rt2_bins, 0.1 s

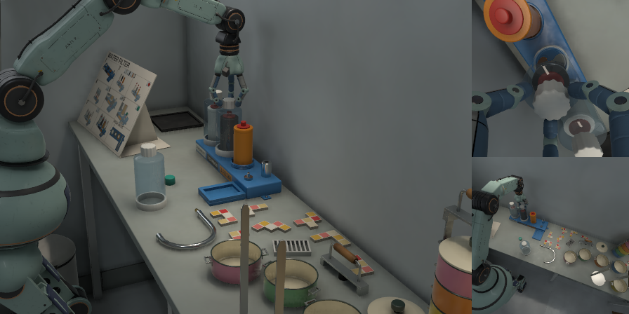R 599 60 217, 0 0 -100, -51 86 -1, 47, tips 0 -32 146, 27 16 146, -28 16 146. Base. Camera -88 -1579 777, 37 85 -39, 92 -39 1

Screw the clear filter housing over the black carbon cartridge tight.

0 128 128 128 127 129 168 174 128 129 128 127 127 128 130 128 128 128 128 128
